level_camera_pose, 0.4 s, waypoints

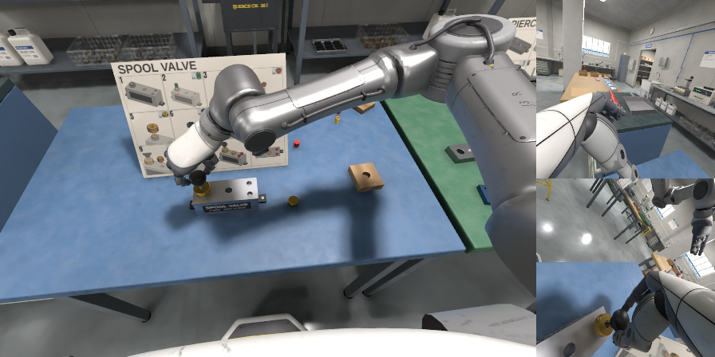R -165 448 327, -19 96 23, -83 -3 -56, 24, tips 13 19 134, 17 69 136, 7 49 67, -11 46 60. L -545 247 232, -14 66 74, 98 18 3, 104, tips 9 10 133, 25 -112 135, 6 -113 135, -11 -113 131. Base. Head -6 54. Camera 578, 0 81 59, 100 0 0
R459612332481596523417497444024t500500500i500500500m500500500r500500500 L364562308486566574598518503104t500500500i500500500m500500500r500500500 B500500500 E500500

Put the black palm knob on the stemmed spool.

R459612332481596523417497444027t499496499i500504500r500499501 E501500
